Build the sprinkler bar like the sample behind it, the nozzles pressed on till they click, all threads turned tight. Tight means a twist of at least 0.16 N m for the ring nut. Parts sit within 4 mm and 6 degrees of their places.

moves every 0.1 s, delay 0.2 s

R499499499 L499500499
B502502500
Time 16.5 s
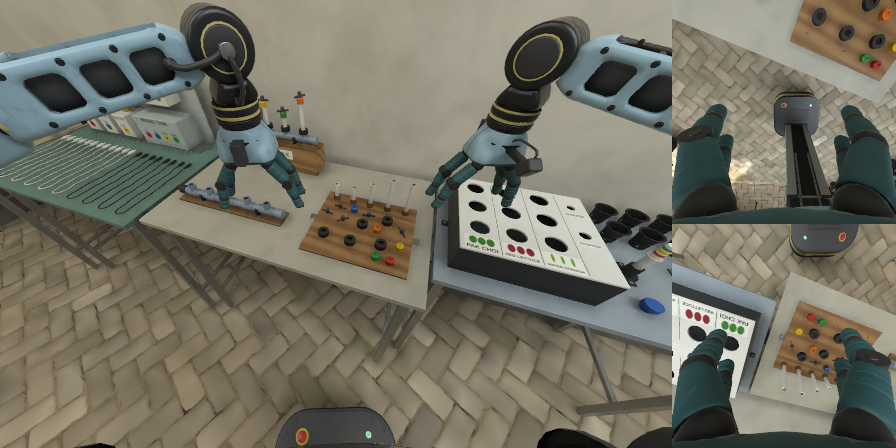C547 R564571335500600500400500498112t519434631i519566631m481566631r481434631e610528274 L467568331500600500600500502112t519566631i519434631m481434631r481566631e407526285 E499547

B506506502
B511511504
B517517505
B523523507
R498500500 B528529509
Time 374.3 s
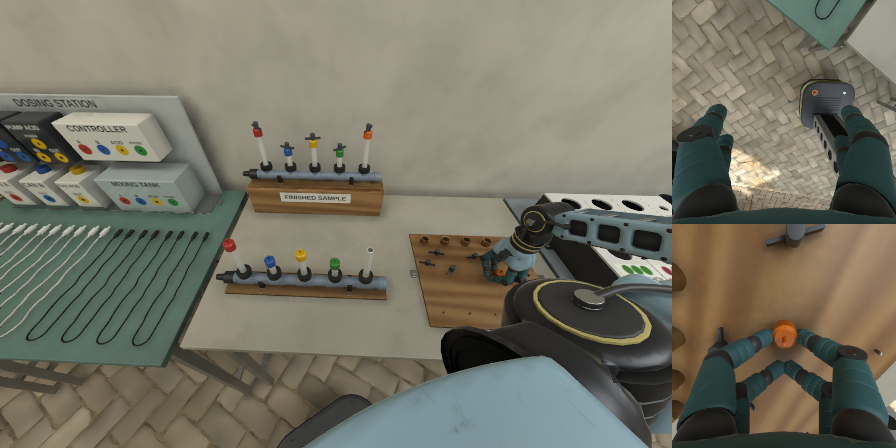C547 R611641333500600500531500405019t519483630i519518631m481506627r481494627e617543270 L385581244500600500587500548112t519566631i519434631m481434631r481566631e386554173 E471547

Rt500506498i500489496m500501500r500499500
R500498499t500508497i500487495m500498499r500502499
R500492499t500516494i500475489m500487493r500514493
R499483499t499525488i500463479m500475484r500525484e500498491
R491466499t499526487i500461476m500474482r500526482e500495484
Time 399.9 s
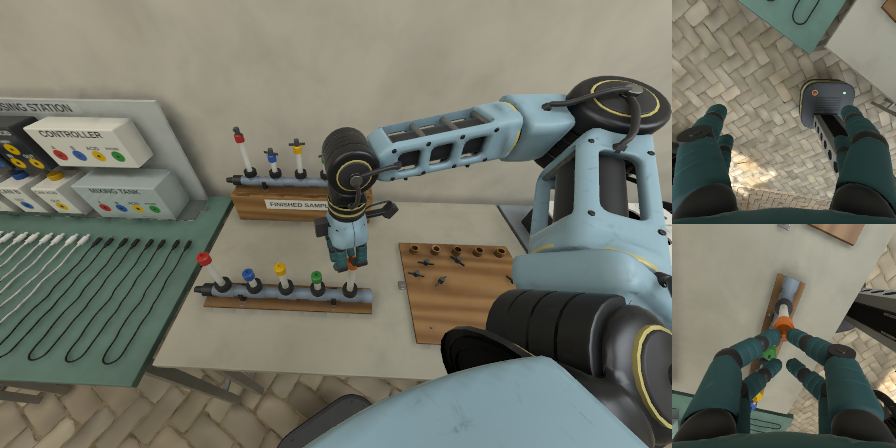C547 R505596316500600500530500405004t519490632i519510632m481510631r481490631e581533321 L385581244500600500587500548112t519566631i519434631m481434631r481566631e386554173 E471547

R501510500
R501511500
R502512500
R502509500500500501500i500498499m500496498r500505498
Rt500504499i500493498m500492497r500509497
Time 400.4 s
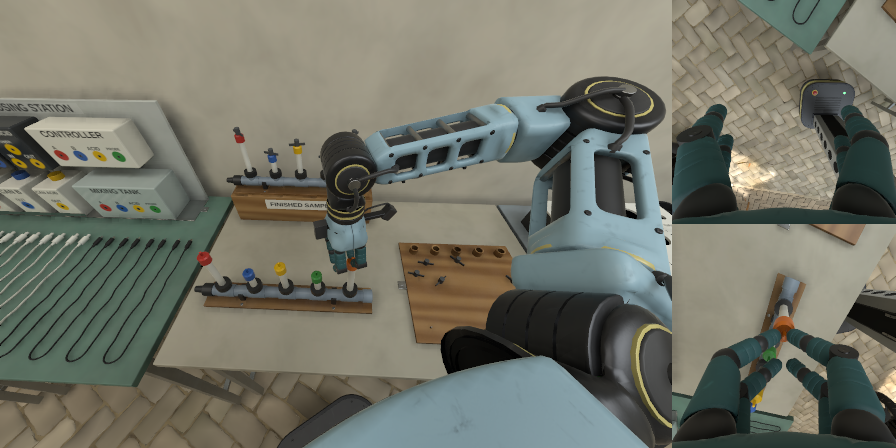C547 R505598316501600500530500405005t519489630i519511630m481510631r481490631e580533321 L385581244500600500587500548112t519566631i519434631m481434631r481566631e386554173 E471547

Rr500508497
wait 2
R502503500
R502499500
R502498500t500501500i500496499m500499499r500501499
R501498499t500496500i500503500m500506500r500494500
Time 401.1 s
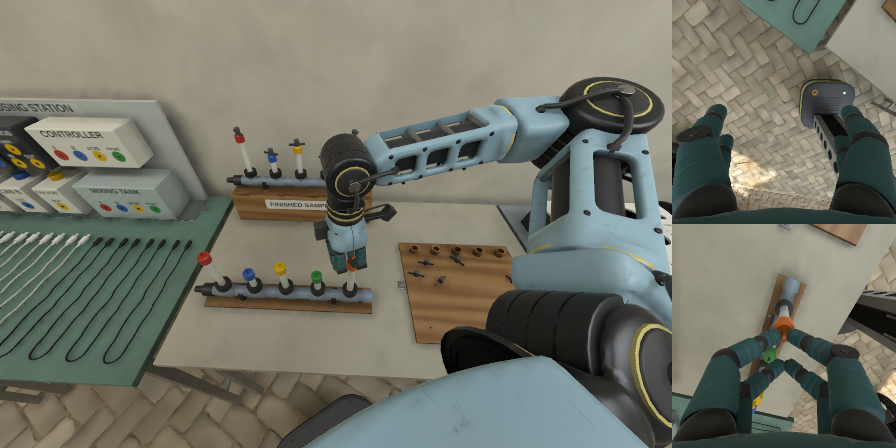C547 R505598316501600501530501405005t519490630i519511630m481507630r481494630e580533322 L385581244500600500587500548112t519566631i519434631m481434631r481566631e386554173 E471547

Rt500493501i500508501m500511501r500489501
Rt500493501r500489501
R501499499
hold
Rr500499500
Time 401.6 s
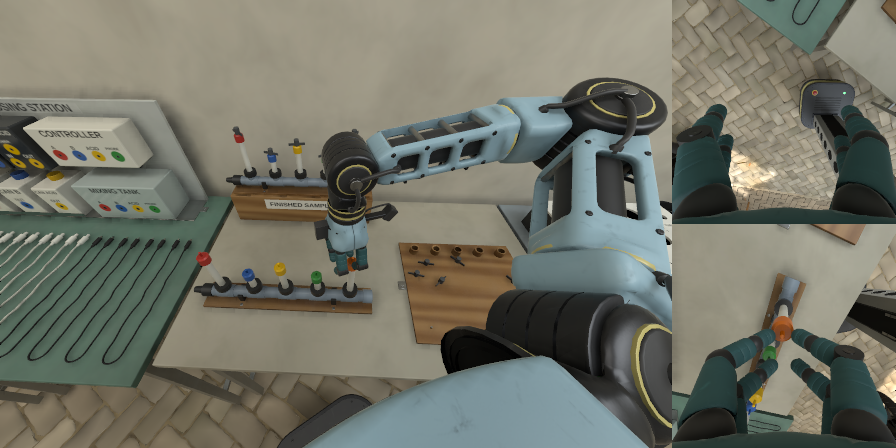C547 R505597315500600500530500405017t519483631i519516631m481516631r481484631e581533321 L385581244500600500587500548112t519566631i519434631m481434631r481566631e386554173 E471547

Ri500501500
hold
hold
hold
hold
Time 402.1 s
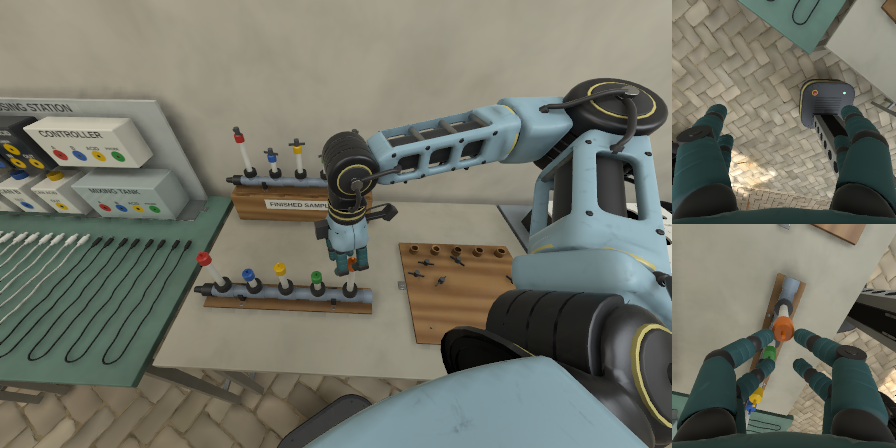C547 R505598315500600500530500405019t519482631i519518631m481518631r481482631e581533321 L385581244500600500587500548112t519566631i519434631m481434631r481566631e386554173 E471547

hold
hold
hold
hold
hold
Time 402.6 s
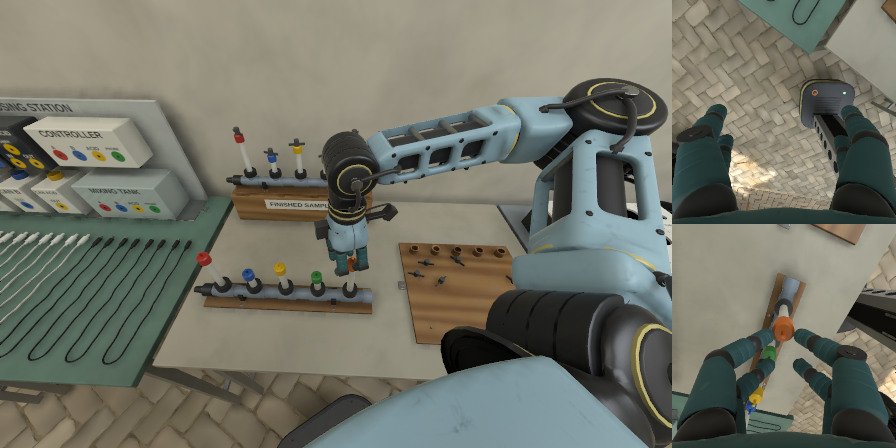C547 R505598315500600500530500405020t519482631i519518631m481518631r481482631e581533321 L385581244500600500587500548112t519566631i519434631m481434631r481566631e386554173 E471547

hold
hold
hold
hold
hold
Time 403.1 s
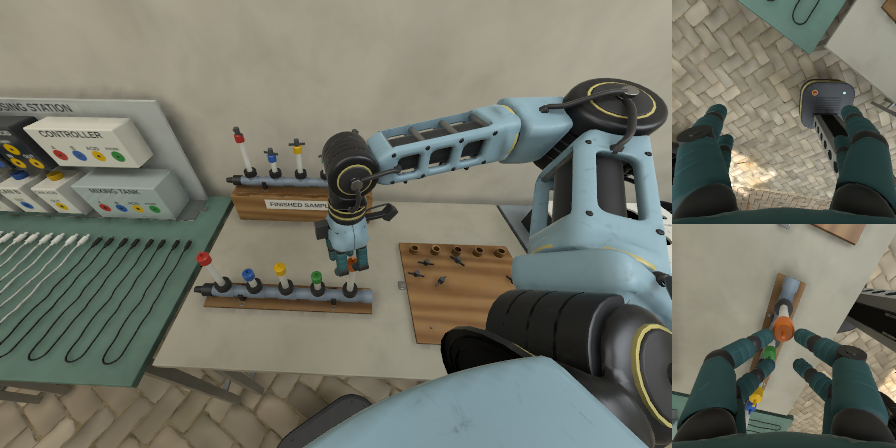C547 R505598315500600500530500405020t519482631i519518631m481518631r481482631e581533321 L385581244500600500587500548112t519566631i519434631m481434631r481566631e386554173 E471547

R501493500t500497500i500503500m500503500r500497500
R503485500
R514475505500502500500
R528472510500506500500
R544486518500510500500
R556506523500515500500
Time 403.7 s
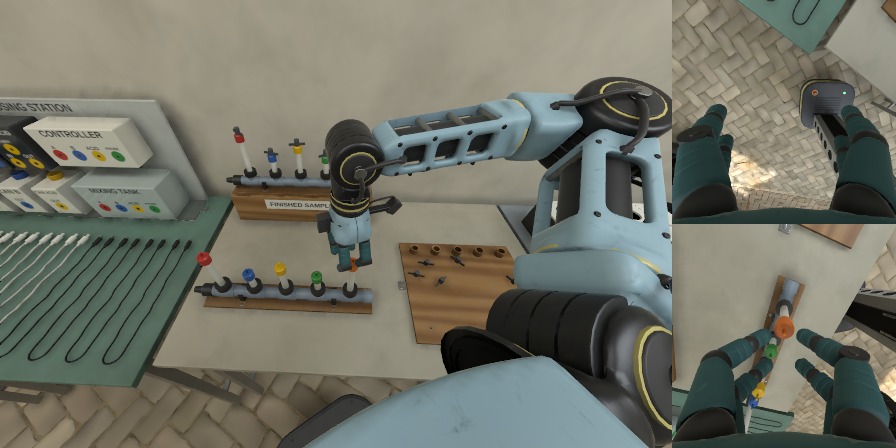C547 R506594316500600500529500404025t519480631i519520631m481520631r481480631e583533320 L385581244500600500587500548112t519566631i519434631m481434631r481566631e387554173 E471547

R562525526500518500500
R564537526500521499500
R563544525500522499500
R562547524500522499500
R559551522500522498500
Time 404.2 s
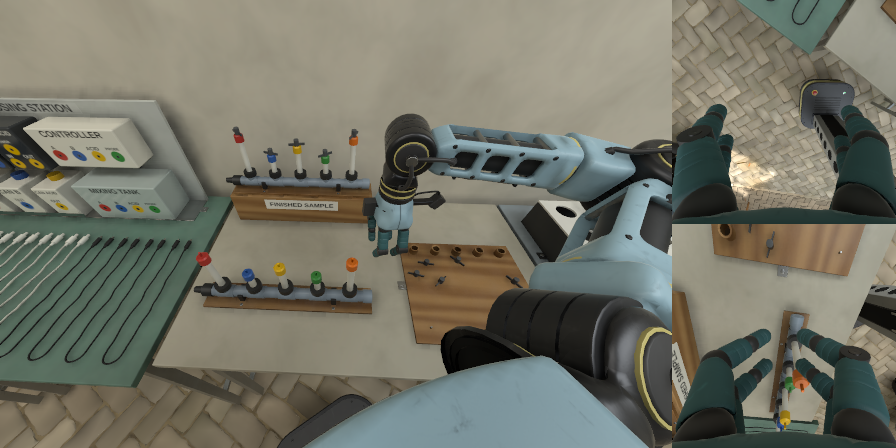C547 R526596325499600500511500401025t519479631i519521631m481521631r481479631e601546308 L385581244500600500587500548112t519566631i519434631m481434631r481566631e386554173 E471547

R555555520500521498500
R546557517501518498500
R536556513501514499500
R525547508501509499500
R515536504501505499500
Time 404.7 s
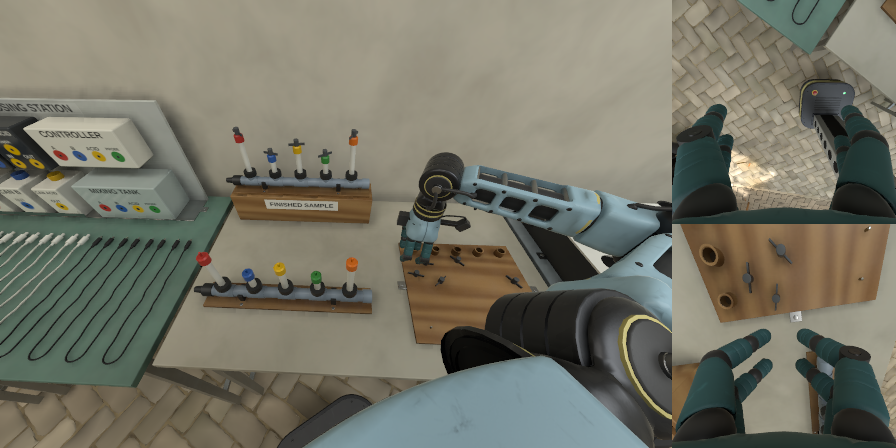C547 R547616334499600499482499402025t519479631i519521631m481521631r481479631e612560292 L385581244500600500587500548112t519566631i519434631m481434631r481566631e386554173 E471547

R507522501
hold
hold
hold
hold
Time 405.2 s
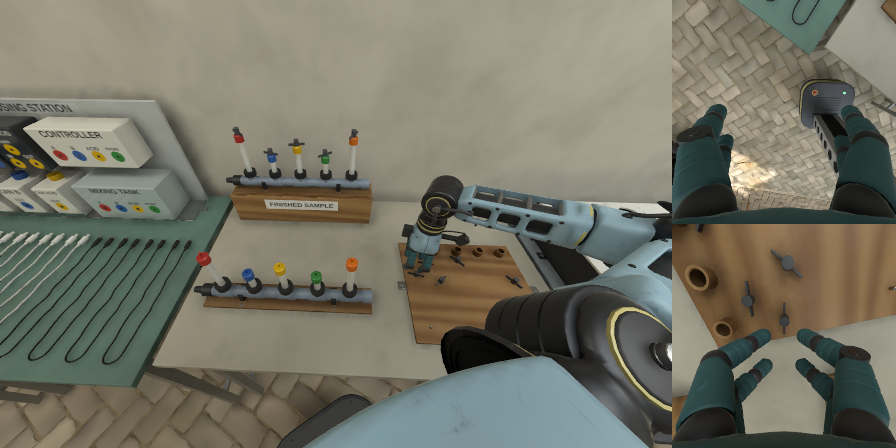C547 R554629336500600500474500403025t519479631i519521631m481521631r481479631e613560290 L385581244500600500588500548112t519566631i519434631m481434631r481566631e386554173 E471547

R501500499
R501501499
R501506499e499495503
R500513499e498493506
R500522499
R500528499
R501527499
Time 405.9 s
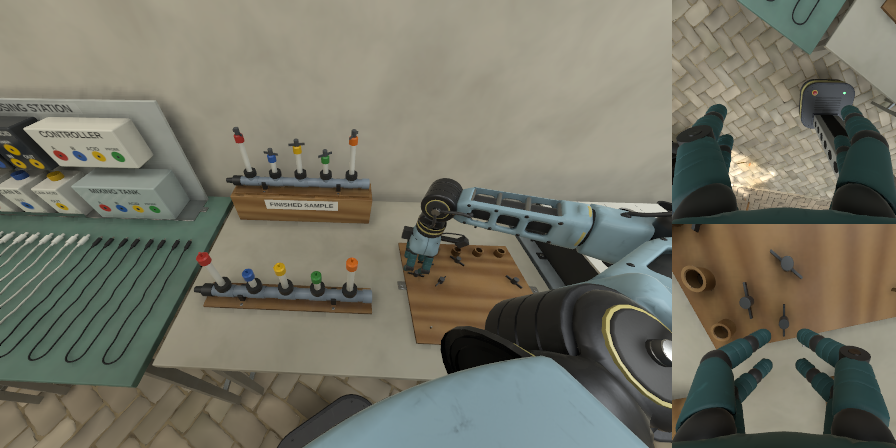C547 R554631336500600500474500403025t519479631i519521631m481521631r481479631e612559291 L385581244500600500587500548112t519566631i519434631m481434631r481566631e386554173 E471547

R501521498
R501513499
hold
R500502499
Rt500505500i500495500m500495500r500505500
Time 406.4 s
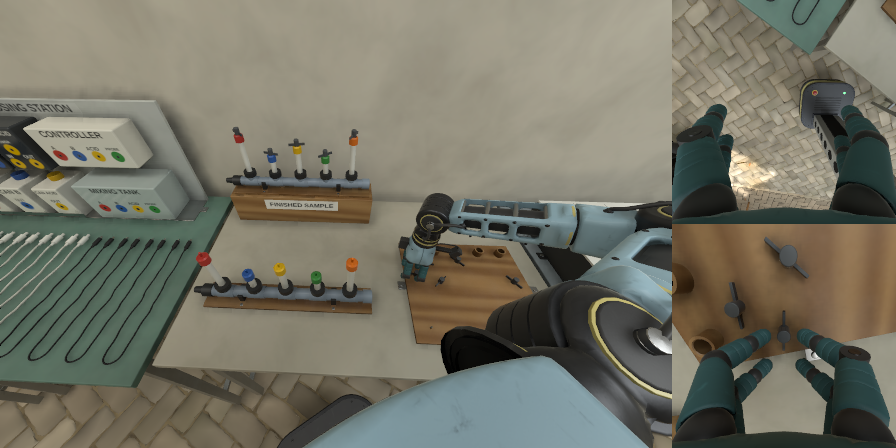C547 R554641336500600500474500403025t519479631i519521631m481521631r481479631e611558294 L385581244500600500587500548112t519566631i519434631m481434631r481566631e386554173 E471547

hold
Rt500506500i500495500m500495500r500505500
Rt500506500i500495500m500495500r500505500
Ri500495500m500495500r500505500
Rt500502499i500497499m500497499r500503499
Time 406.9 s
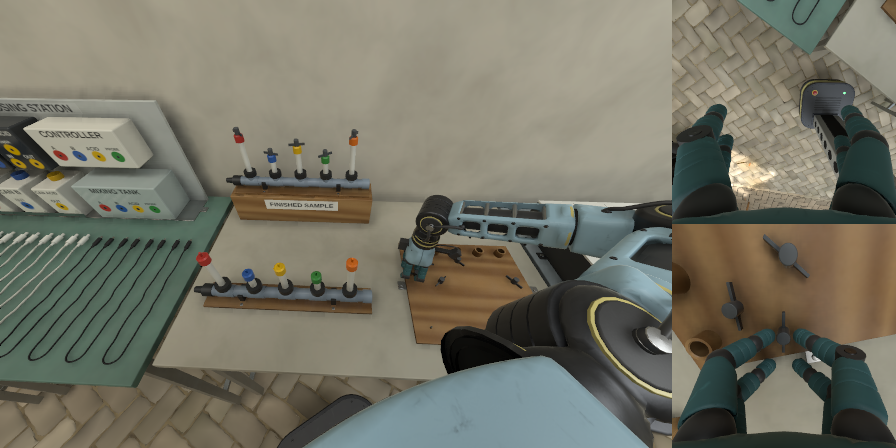C547 R554641336500600500474500403017t519484631i519517631m481517631r481483631e611558294 L385581244500600500587500548112t519566631i519434631m481434631r481566631e386554173 E471547

Rt500506497i500490496m500492496r500508496
Rt500510495i500484493m500487494r500514494
Rt500511495i500483492m500486494r500514494
Ri500483492
hold
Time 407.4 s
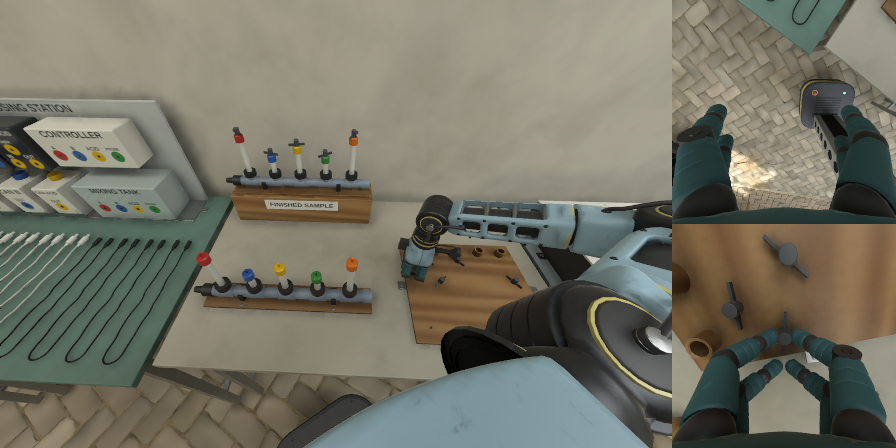C547 R554641336500600500474500403009t519488630i519513631m481507628r481493628e611558294 L385581244500600500587500548112t519566631i519434631m481434631r481566631e386554173 E471547

hold
hold
hold
R499499499
hold
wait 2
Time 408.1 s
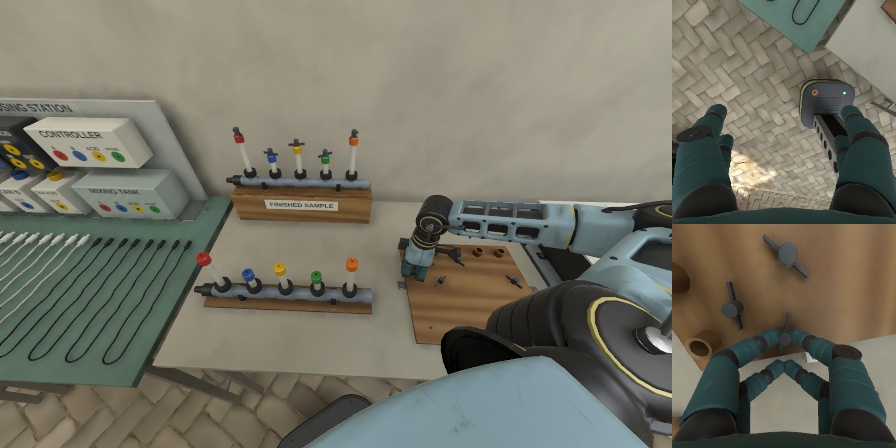C547 R554641336500600500474500403008t519489630i519513630m481506628r481494628e611558294 L385581244500600500587500548112t519566631i519434631m481434631r481566631e386554173 E471547

hold
R501493499
R499484500
R491466500500499500500
R480451500500497500500
R463445502500495500500
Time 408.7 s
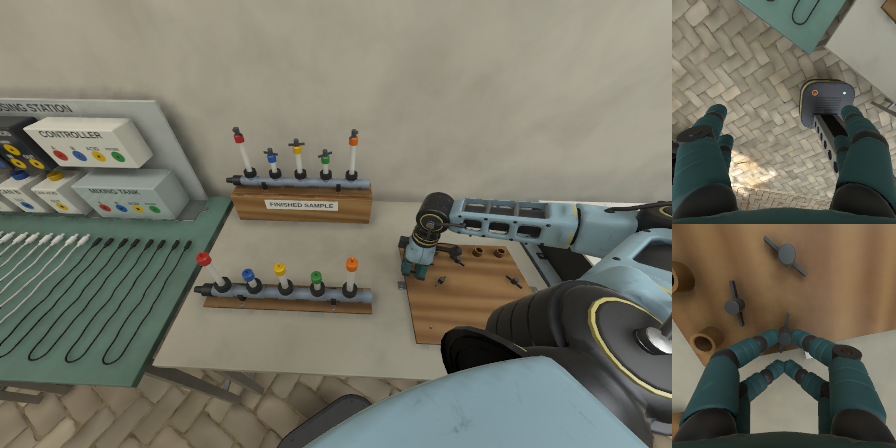C547 R553639336500600500474500403008t519489630i519513630m481506628r481494628e611558293 L385581244500600500587500548112t519566631i519434631m481434631r481566631e386554173 E471547

R447448504500493500500
R433456506500491500500
R425463506500490500500
R421469506500490500500
R419472505500489500500
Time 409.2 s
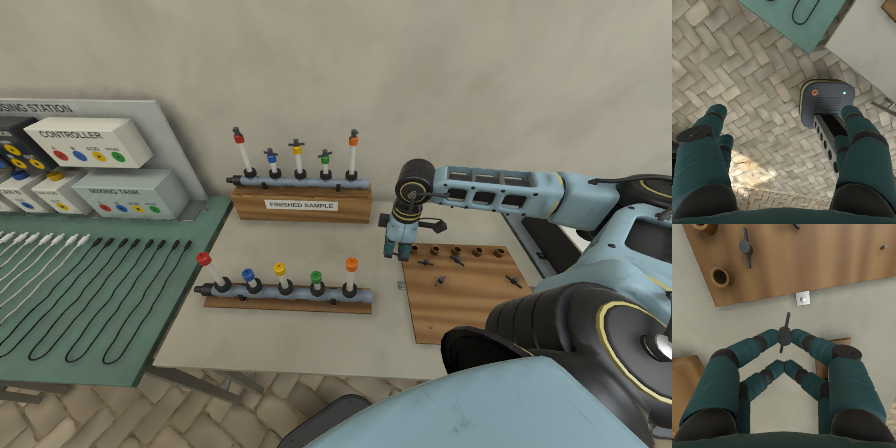C547 R538621338500600500480500402008t519489630i519513630m481506628r481494628e605554303 L385581244500600500587500548112t519566631i519434631m481434631r481566631e386554173 E471547

R418474502500489501500
R418475499500488501500e427479538
R418475495500488501500e425480530
R418474492500487501500e425480522
R419474487500487502500
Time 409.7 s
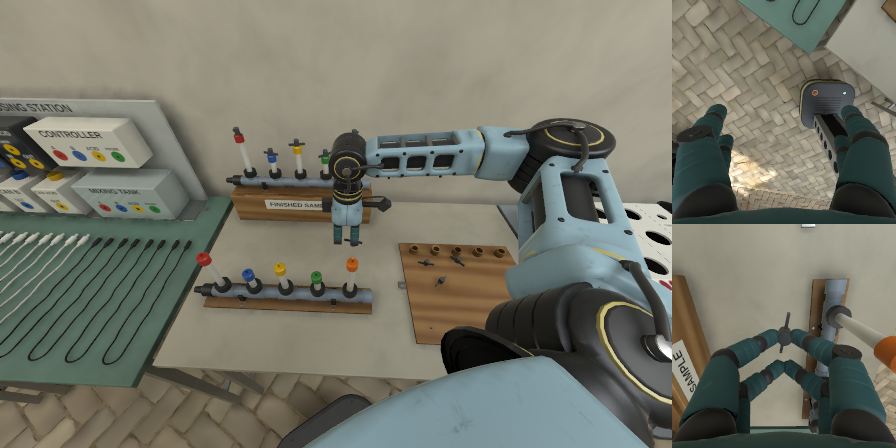C547 R507609340501600500495500400008t519489630i519513630m481506628r481494628e581546323 L385581244500600500587500548112t519566631i519434631m481434631r481566631e386554173 E471547

R419474483500487502500
R421475479500488501500
R421475476500488501500
R422475473500489501500
R423475470500489502500
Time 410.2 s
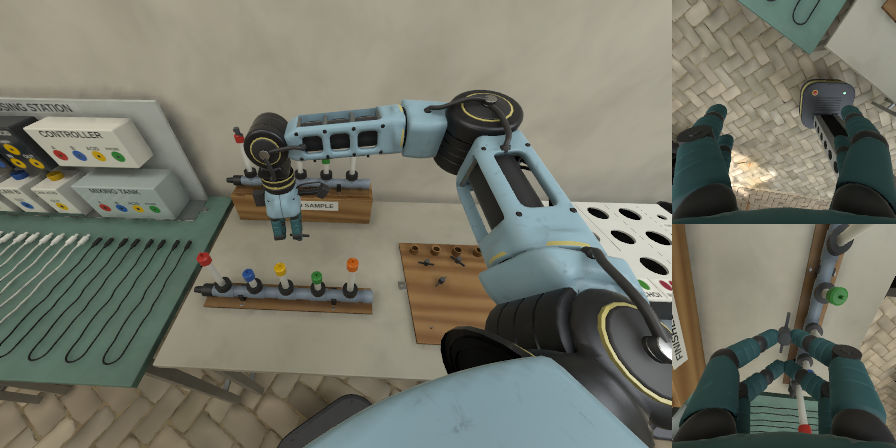C547 R472598335501600500514500401008t519489630i519513630m481506628r481494628e551539330 L385581244500600500587500548112t519566631i519434631m481434631r481566631e387554173 E471547

R424476470501489502500
R425477470501490502500
R429484473501491501500
R436492477500493501500
R453504484500495501500
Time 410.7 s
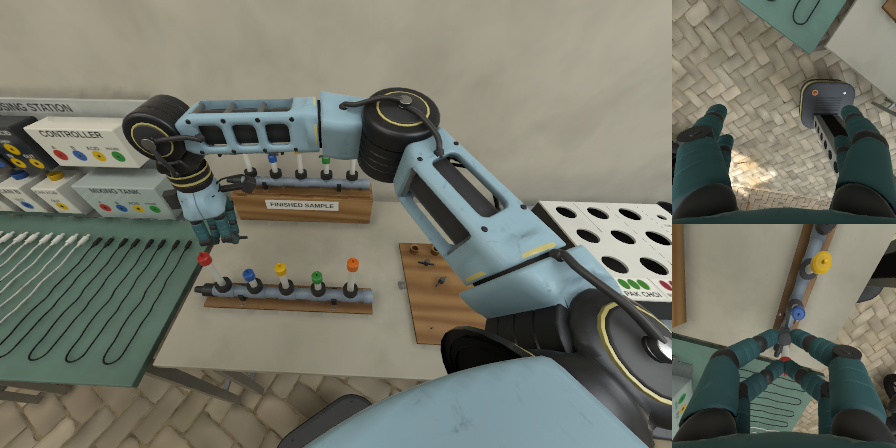C547 R445590325501600500527500404008t519489630i519513630m481506628r481494628e521536322 L385581244500600500587500548112t519566631i519434631m481434631r481566631e387554173 E471547

R470512490
R486512496
R495507499
hold
hold
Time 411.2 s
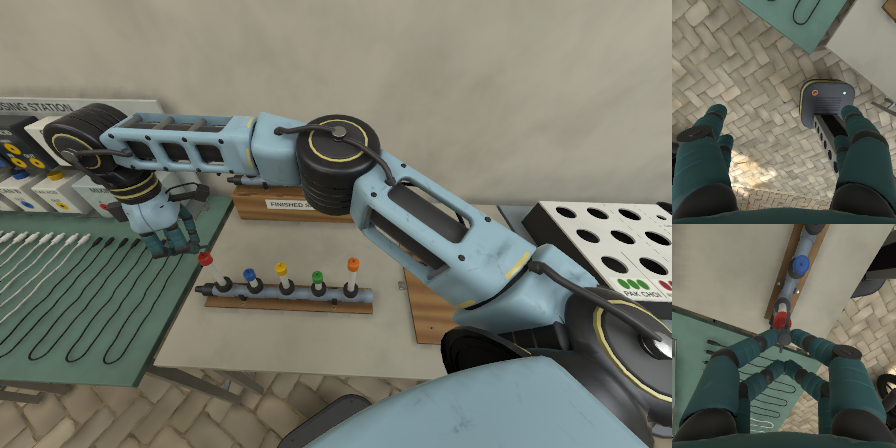C547 R426591319501600500533499406008t519489630i519513630m481506628r481494628e502539309 L386581244500600500587500548112t519566631i519434631m481434631r481566631e387554173 E471547

hold
Ri500482492
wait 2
R503499500
hold
R503499500
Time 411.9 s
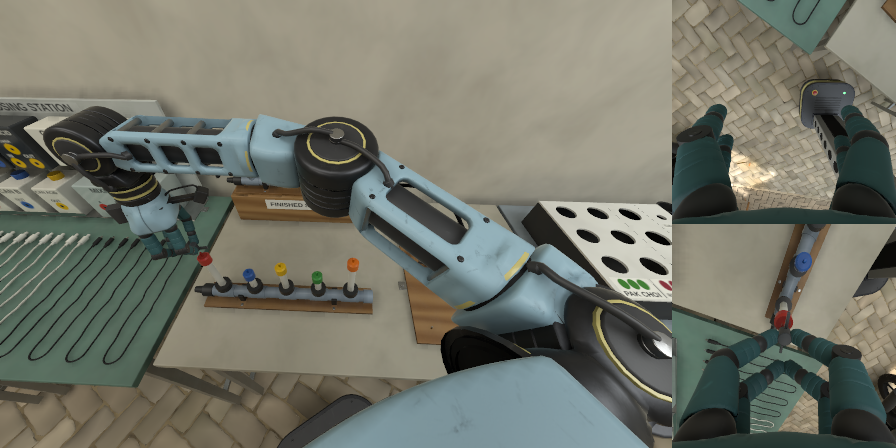C547 R425591319500600500534500406008t519489630i519513630m481506628r481494628e502540309 L386581244500600500587500548112t519566631i519434631m481434631r481566631e387554173 E471547

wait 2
R502500500
R502502500
R502504500
R503506500499500501500
R503507500
